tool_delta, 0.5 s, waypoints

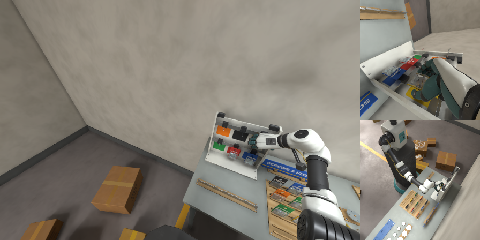R 438 527 451, 27 78 57, -96 17 23, 55, tips 15 12 124, 21 79 126, 4 85 126, -12 82 122, -27 80 109. Base. Camera 750, 0 60 80, 100 0 0

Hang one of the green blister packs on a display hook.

R502500499500500500501t500499500i500503499m500498499r500501500l500505500 B500500499
